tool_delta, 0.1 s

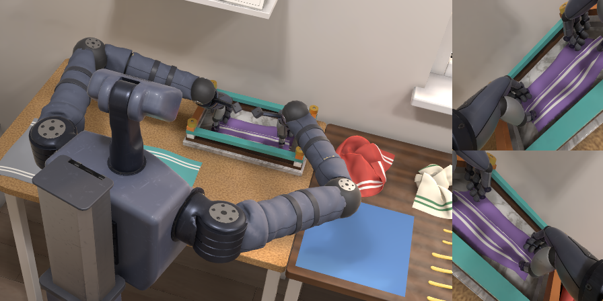R 271 1327 1463, 1 100 3, 8 -3 100, 26, tips 15 26 124, 21 68 126, 4 68 125, -13 69 122, -27 71 109. L 89 1327 1517, 1 100 3, -48 3 -88, 27, tips 14 -26 125, 21 -68 126, 4 -68 126, -12 -68 122, -28 -70 109. Base. Camera 2144, 5 69 72, 100 -8 0

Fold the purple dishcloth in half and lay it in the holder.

R500500500500500500495t500505500i500495500m500496500r500495500l500496500 L500500500500500500494t501494500i500505500m500505500r500504500l500504500 B500500500
